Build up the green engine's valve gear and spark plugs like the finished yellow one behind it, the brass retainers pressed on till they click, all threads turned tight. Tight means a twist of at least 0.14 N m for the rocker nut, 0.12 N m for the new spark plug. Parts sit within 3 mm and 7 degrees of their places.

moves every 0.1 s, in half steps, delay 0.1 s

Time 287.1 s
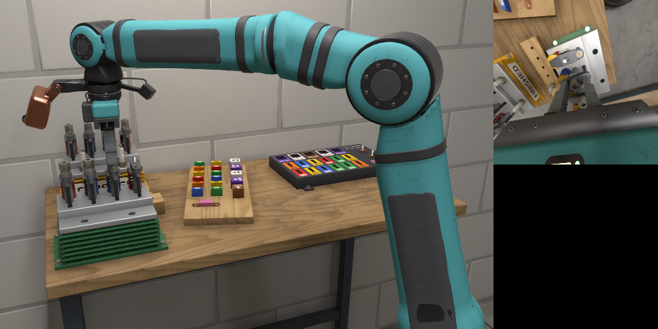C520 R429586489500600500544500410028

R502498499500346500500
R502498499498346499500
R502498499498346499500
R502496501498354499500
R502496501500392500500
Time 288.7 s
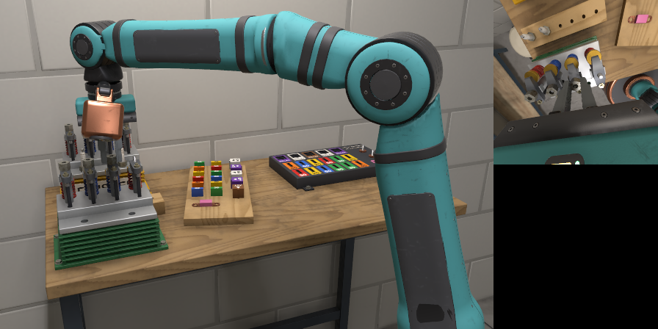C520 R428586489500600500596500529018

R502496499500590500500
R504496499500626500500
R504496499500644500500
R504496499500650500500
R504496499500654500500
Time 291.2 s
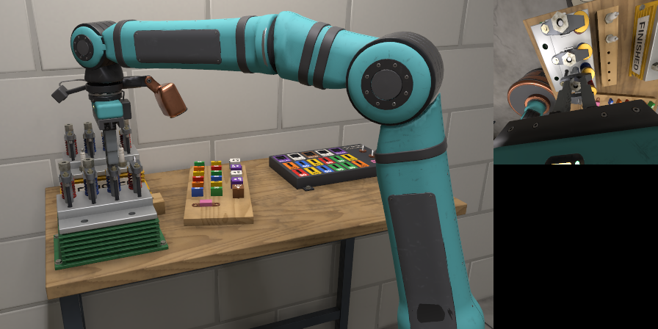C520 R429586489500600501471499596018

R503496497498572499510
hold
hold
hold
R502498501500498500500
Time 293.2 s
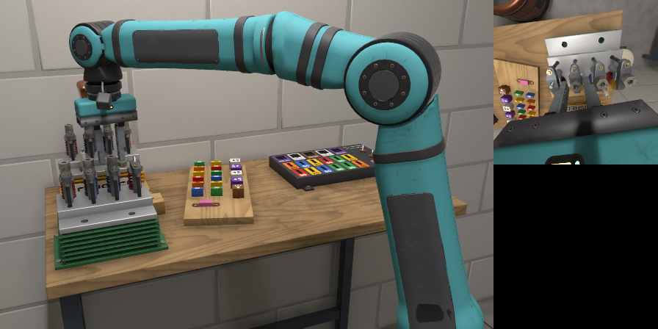C520 R428586489501600500418501443028

R502496499499346502500
R502496499499346502500
R502496499499346502500
R504496499499344502500
R504496501499348502500
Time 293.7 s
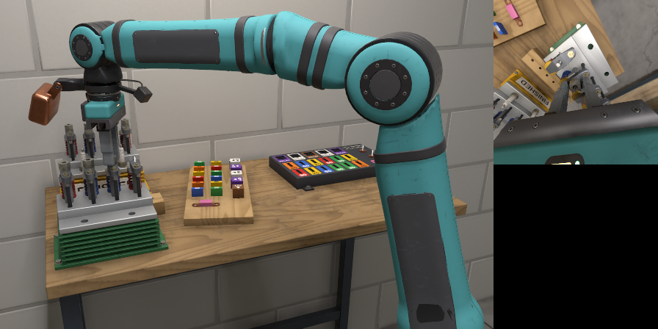C520 R428586489500600500508500400028

R502498501500382500500
R502498501500428500500
hold
R502496499
hold
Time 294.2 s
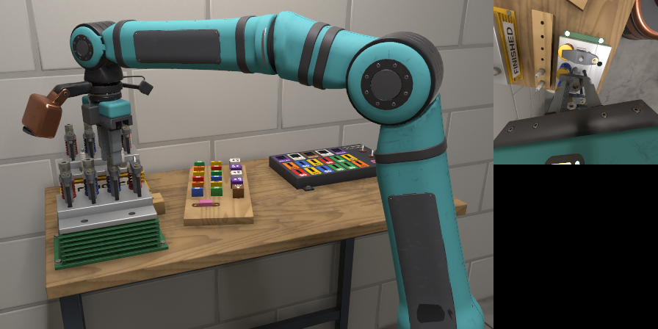C520 R428586489500600501572501431028

hold
R502498499500500500472
hold
hold
hold
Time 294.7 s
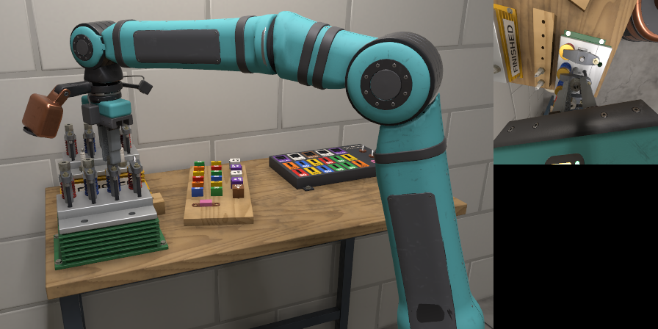C520 R428586489500600501573501431018

R505496497498502499500
R505498497498534499500
R505498497500578500500
R505498497500616500500
R503498497500636500500
R503498497500642500500
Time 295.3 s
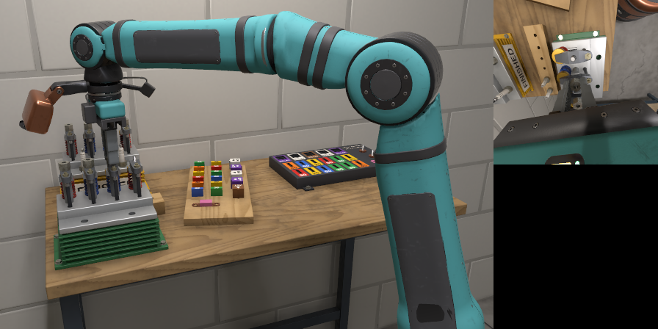C520 R428586489500600501540501409018

R503498497500644500500
R505498497500646500500
R504498499500646500500
R504498499500648500500
R505498497500648500500
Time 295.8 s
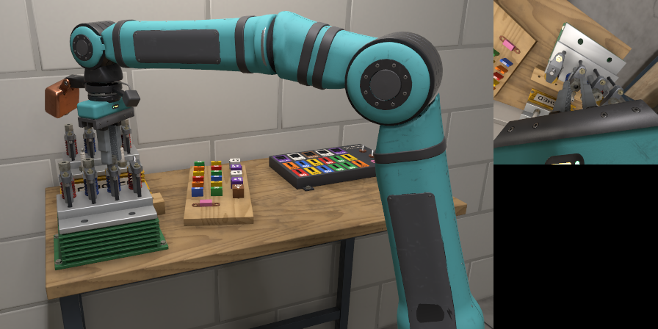C520 R428586489500600500448500415018

R505498497500648500500
R503498497500646500500
R505498497500646500500
R505498497500646500500
R505498497500648500500
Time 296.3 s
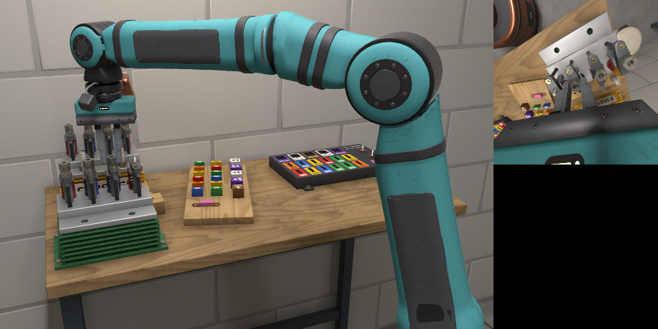C520 R428586489500600500400500496018

R505498497500646500500
R505498497501620498500
R505498497501586498500
R505498497499558498500
R505498497498542499500
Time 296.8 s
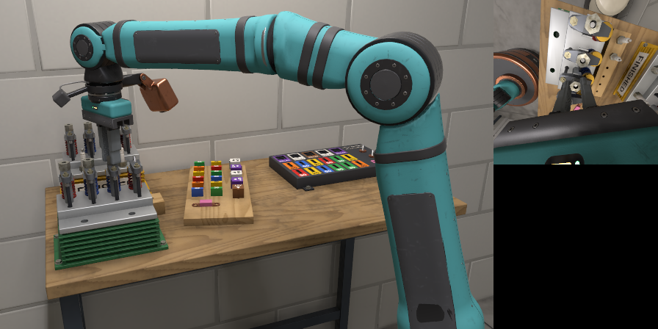C520 R428586489500600500428500570018

R505498497498536499500
R505498497498534499500
R505498497498534499500
R505498497498534499500
R505496497498532499500
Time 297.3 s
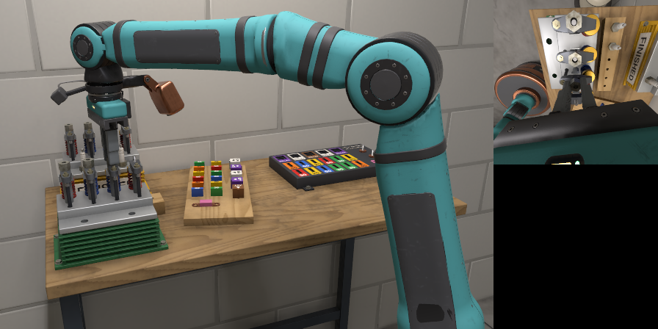C520 R428586489500600500449500586018

R505496497498532499500
R505496497498532499500
R505496497498534499500
R505496497498534499500
R505496497498534499500
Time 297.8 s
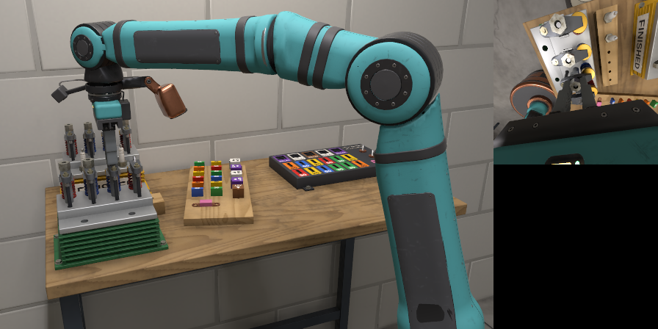C520 R428586489500600500467500594018

R505496497498534499500
R505496497498534499500
R502496499500494500500
hold
hold
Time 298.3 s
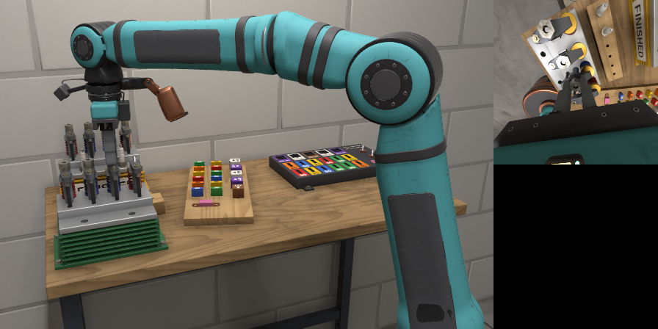C520 R428586489500600500478500598018

hold
hold
R502496499500496500510
hold
hold
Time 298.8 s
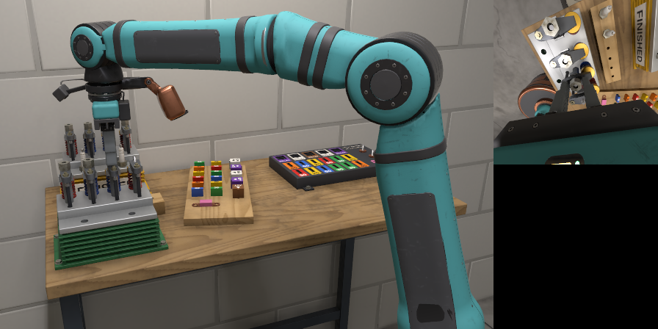C520 R428586489500600500475500597028

hold
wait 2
R502478499
R504456501500498500497
R512438510499492502500
R525436522499482502500
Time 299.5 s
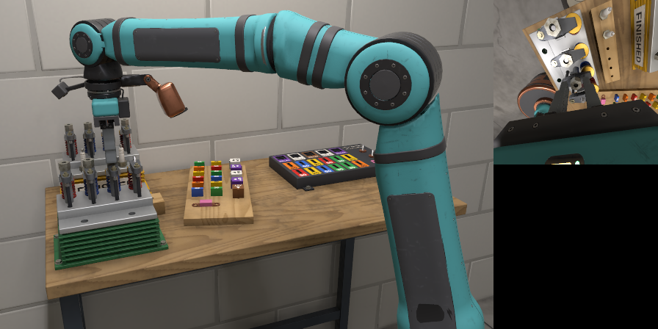C520 R428583489500600500473500596025

R548450550499460504500
R572470574499438504500
R590494596498418506500
R603512608496408505500
R608526614496402505500
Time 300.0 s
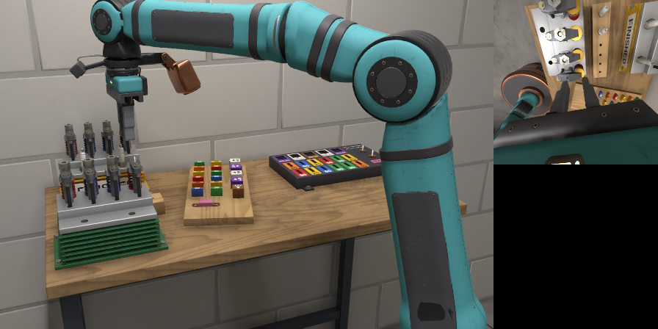C520 R439576501498600498442500582025

R611532617494400505500
R613534617494398505500
R613536617494398505500
R615536618495398503500
R615536618495398503500
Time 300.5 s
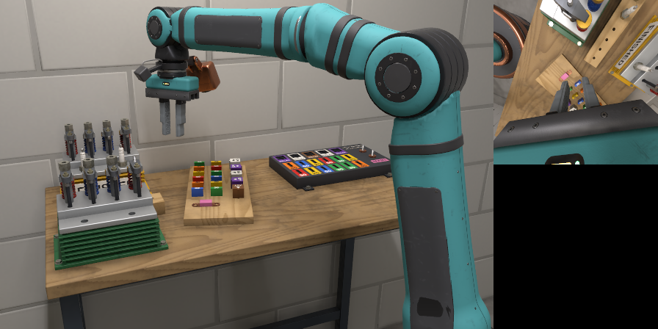C520 R460583523498600492404500527025

R615536618494398500500
R615536618494400500500
R615536618494400498500
R617536618494400498500
R616536620495398496500
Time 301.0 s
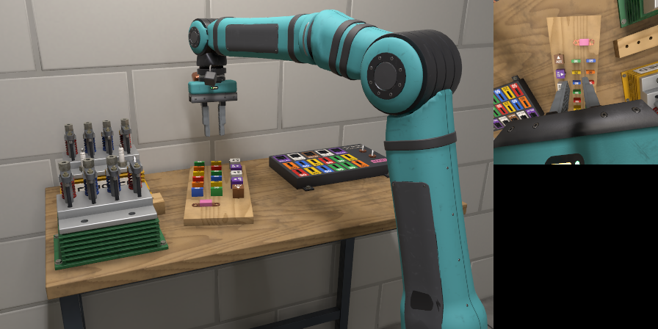C520 R482590546504599488408499461025

R616536620495398496500
R616534620497398495500
R616536620497398495500
R614536622498398493500
R613536624498398493500
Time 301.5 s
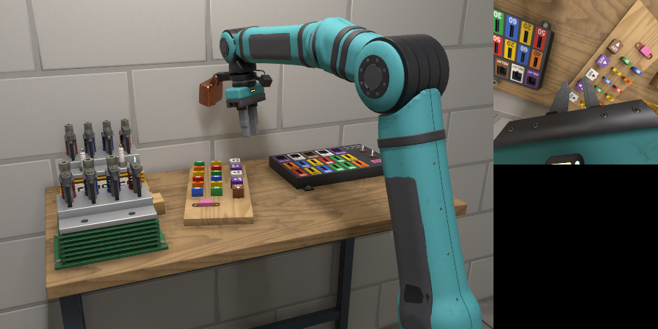C520 R502597568513599491448499415025

R613536624500398492500
R613534624500398492500
R611536623502398492500
R611536623502398492500
R609536624504398493500
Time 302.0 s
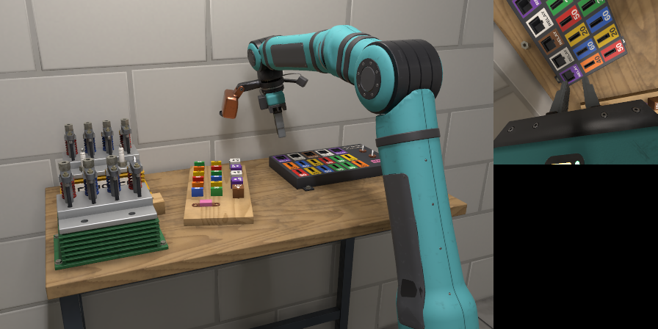C520 R524604592520598502513499401025

R608536622504400493500
R596538612504408495500
R582542595506422495500
R557546567505444497500
R534544539503466497500
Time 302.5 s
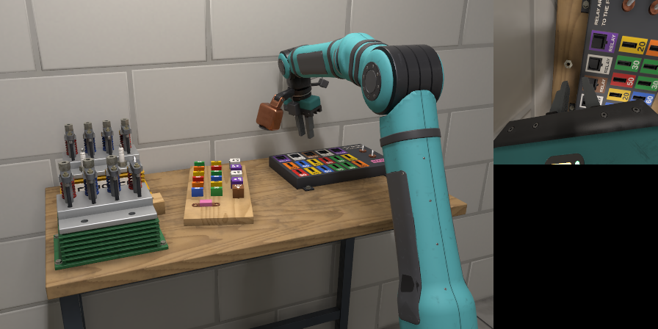C520 R545613616517597517573499432025

R515532519502482499500
hold
hold
hold
hold
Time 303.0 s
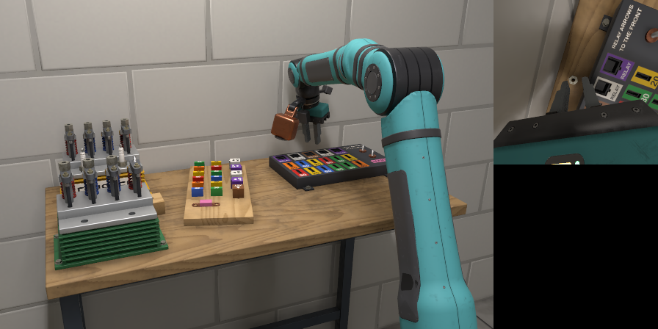C520 R548618620516597521580499441025

hold
hold
R497498495
R495496494
hold
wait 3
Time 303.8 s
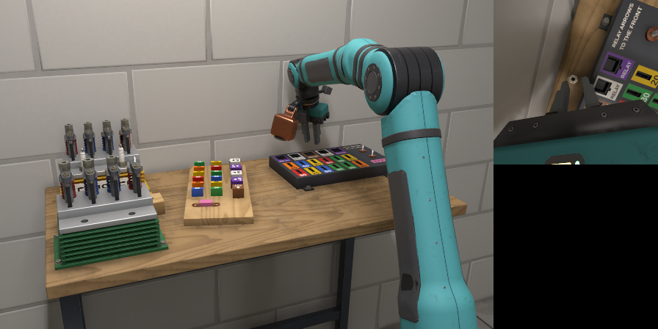C520 R548618620516597521580500441025

R498500499500502500500
R498504499
R498508501500504500500
R499510504500506500500
R499512504
R497512503
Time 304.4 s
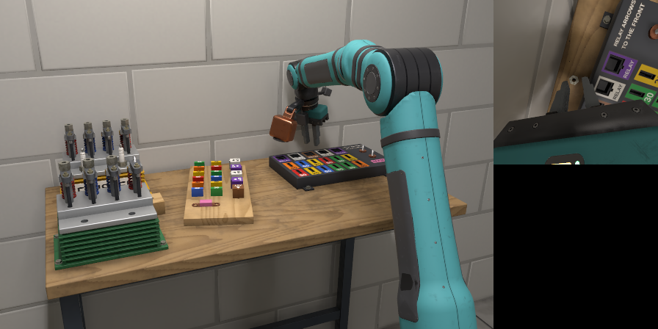C520 R548620621516597520579499438025

R498512501
R498512501500502500500
R498512501
R498512501
R498512501
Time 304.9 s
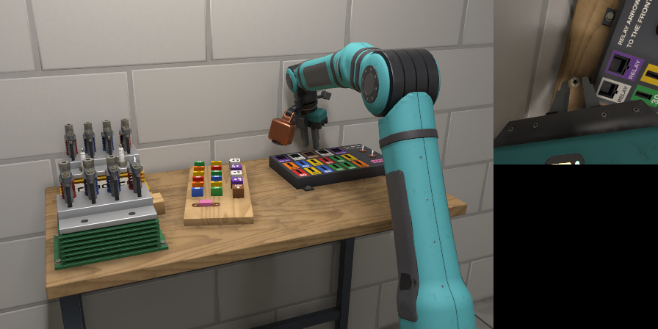C520 R548623622517597520578499438025

R498512499
R500512500
R501512498
R501512498
R499514498
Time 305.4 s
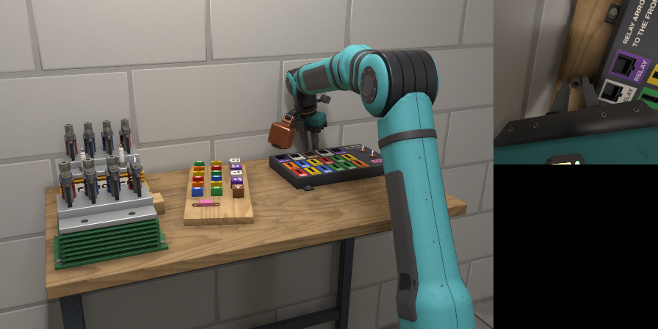C520 R547626622517597520578499437025

R499514498
R499510498
hold
hold
hold
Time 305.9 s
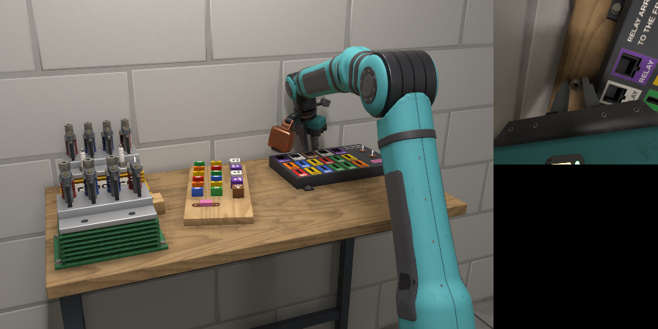C520 R547628622517597520578499437025

R501498498502500501475
hold
hold
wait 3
R499476496
R498452491
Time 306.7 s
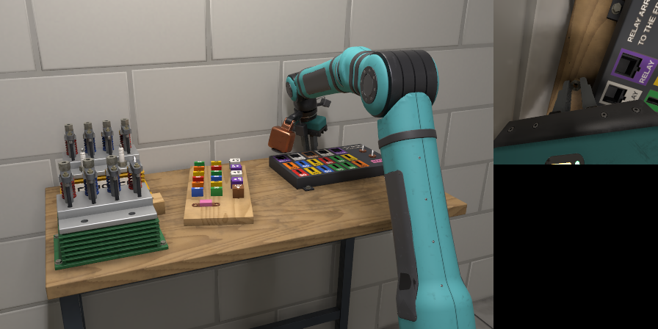C520 R547628622516597520578500437018

R491422483500498500500
R478404468500492500500
R451400441500484500500
R423406414500474500500
R402420389500466500500
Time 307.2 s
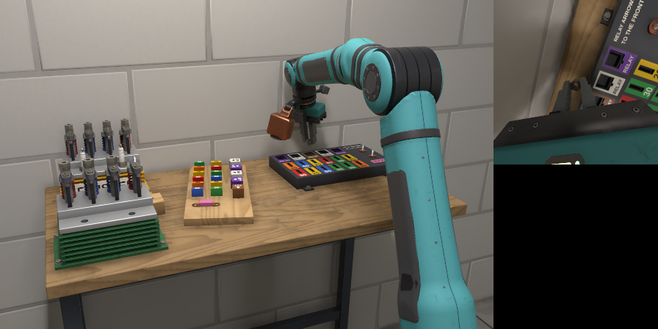C520 R545616618515597521580500440018

R392434374500462500500
R388446364500460500500
R385452361500460500500
R384456359498460499500
R384458359498458501500
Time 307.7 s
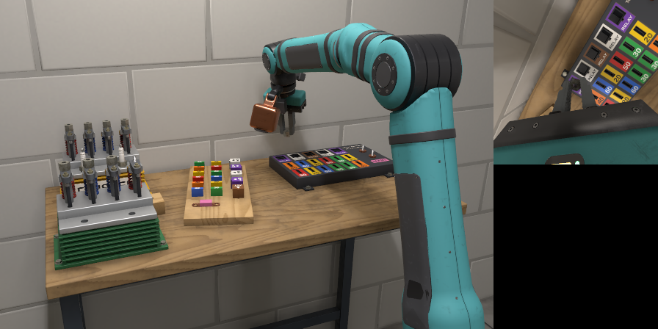C520 R524603595511596524592500461018

R384460359498458501500
R384460357499458502500
R384460357499458502500
R384458357499458502500
R384460359498458501500
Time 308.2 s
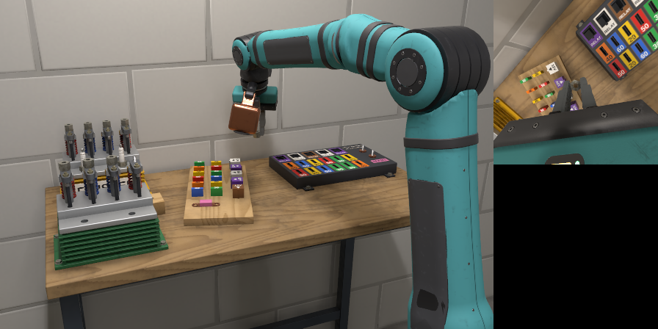C520 R502595568504596526599499488018

R384458359498458499500
R382460358500458500500
R382460356499458502500
R382460356499458502500
R384458357498458501500
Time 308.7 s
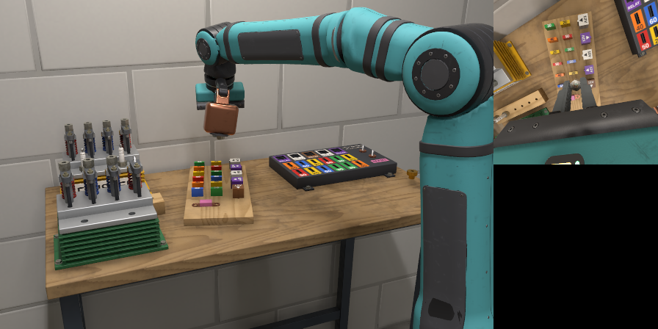C520 R479588541497596526599499516018

R384458359498458501500
R384460359498458501500
R385460359499458502500
R387462362499460502500
R398468373499464502500
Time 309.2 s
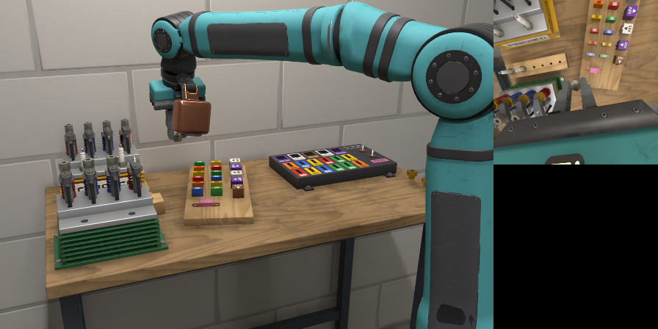C520 R454580511489597524589499545018

R412482390499468502500
R436502420498476501500
R459516448
R480518475498492499500
R491512489500496500500
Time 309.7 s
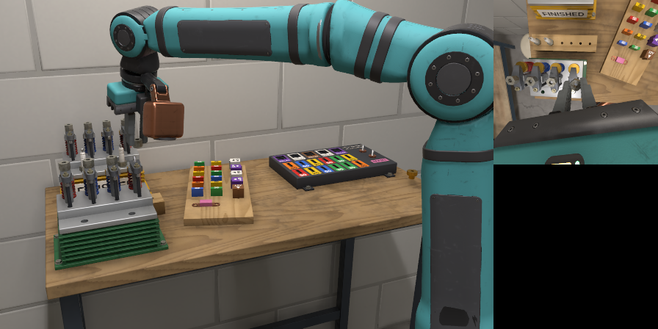C520 R439579494485597521580500560018

hold
hold
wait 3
R504496499
R506496500
R508496502
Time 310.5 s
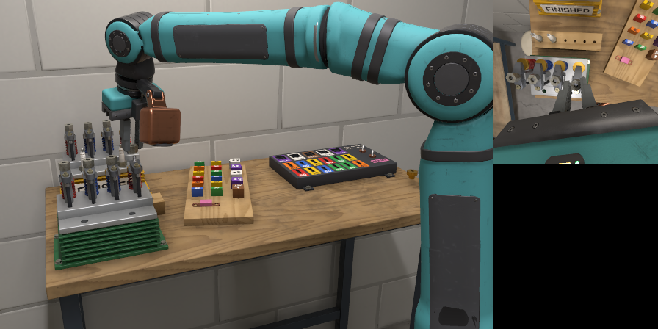C520 R438580493485597521579500561018

hold
hold
hold
R502506499
R502514499
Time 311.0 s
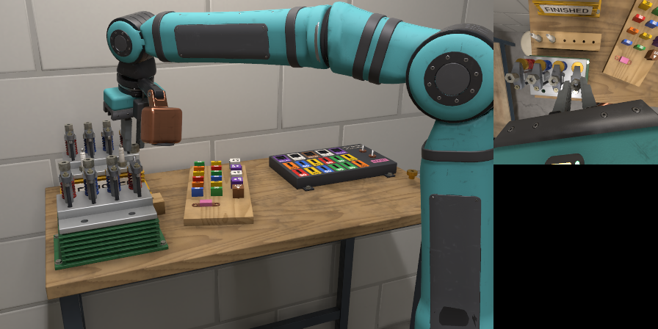C520 R439580493485597521579500561018

R502520499
R502520499
R502514499
hold
hold
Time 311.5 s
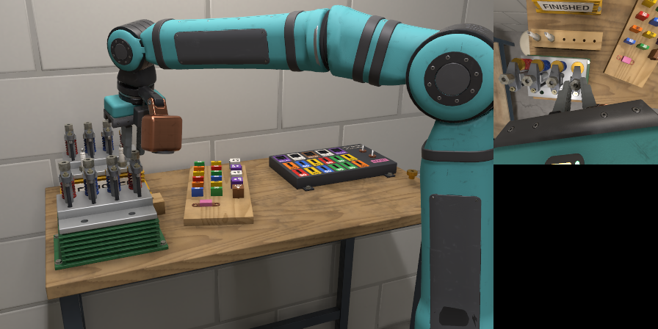C520 R439584493485597521579500561018

hold
R504498499500500500510
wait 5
R502498499
hold
R502500499493500496500
R502500499481500486500
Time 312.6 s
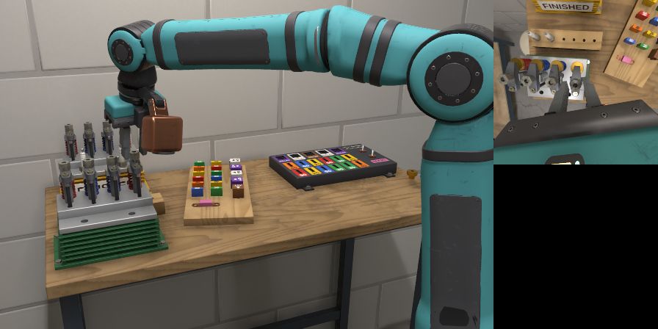C520 R439584493485597521579500561028

R502502499471500479500
R503502497466500473500
R503500497470500476500
R505498497
hold
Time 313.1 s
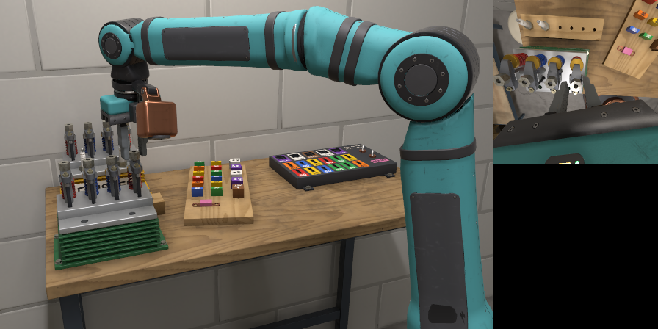C520 R439585493497600505579500561028

hold
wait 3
R502498499
hold
hold
R502498499
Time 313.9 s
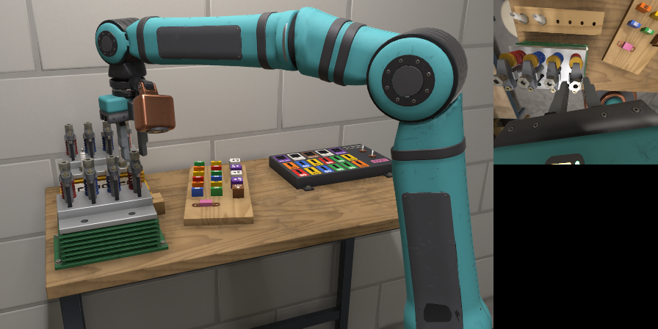C520 R439585493500600500579500561028

hold
R502498499
hold
hold
R502498499500500500472
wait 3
R502498499500524500500
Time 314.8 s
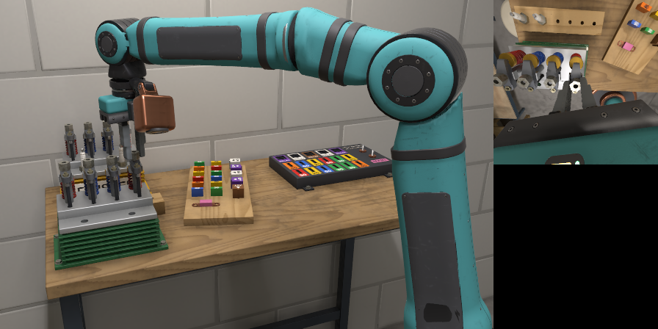C520 R439585493500600500579500561018

R502498499500568500500
R502498499500610500500
R502498499500636500500
R502498499500648500500
R504498499500652500500
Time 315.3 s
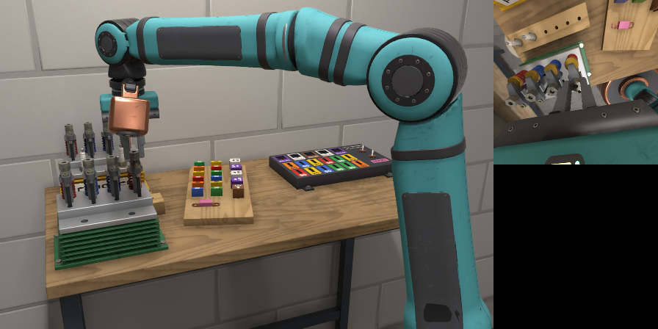C520 R439585493500600500600500509018

R504498499500654500500
R504498499500654500500
R504498499501654498500
R504498499501652498500
R504498499501652498500
